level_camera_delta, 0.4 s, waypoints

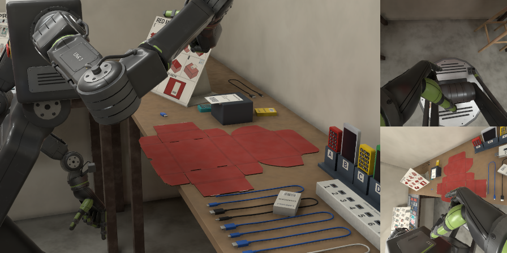R -13 252 1325, -67 19 72, 64 64 42, 72, tips 15 -12 123, 15 105 124, 6 43 75, -10 40 67, -21 39 60. L -318 917 1537, -16 73 -66, -74 -54 -41, 71, tips 15 12 123, 15 -104 124, 6 -43 75, -10 -40 66, -21 -39 60. Base. Camera 1471, 0 35 94, 100 1 0

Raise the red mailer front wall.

R522461562530504613499t500500500i501500500m500500500r500500500l500500500 L500500500500500500501t500500500i500499500m500499500r500500501l500500500
